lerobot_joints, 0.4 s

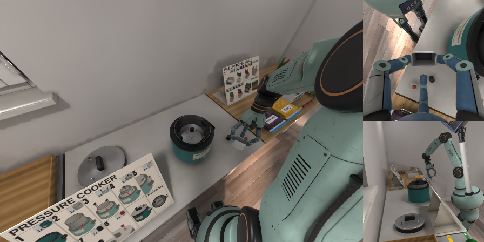R joints 31 11 113 9 70 -52, 290 -152 1020, -26 24 -93, 94 30 -19, 54, tips 0 -35 147, 32 19 147, -29 17 146. Torso joints 266. Base. Camera 49 193 1511, 63 -14 -76, -21 -98 0
{"j1.pos": 30.6, "j2.pos": 11.0, "j3.pos": 112.9, "j4.pos": 8.9, "j5.pos": 69.8, "j6.pos": -51.7, "grip.pos": 38, "thumb_x.pos": 0.0, "thumb_y.pos": -35.1, "thumb_z.pos": 146.9, "index_x.pos": 31.6, "index_y.pos": 19.0, "index_z.pos": 146.7, "middle_x.pos": -28.8, "middle_y.pos": 16.9, "middle_z.pos": 146.3, "t1.pos": 266.3, "forward.pos": 0.0, "left.pos": 0.0, "turn_left.pos": 0.0}

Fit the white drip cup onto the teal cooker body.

{"j1.pos": 26.8, "j2.pos": 21.7, "j3.pos": 97.9, "j4.pos": 14.6, "j5.pos": 71.5, "j6.pos": -35.6, "grip.pos": 36, "thumb_x.pos": 0.0, "thumb_y.pos": -32.3, "thumb_z.pos": 146.4, "index_x.pos": 29.7, "index_y.pos": 17.0, "index_z.pos": 146.7, "middle_x.pos": -28.8, "middle_y.pos": 17.2, "middle_z.pos": 146.2, "t1.pos": 266.3, "forward.pos": 0.0, "left.pos": 0.0, "turn_left.pos": 0.0}
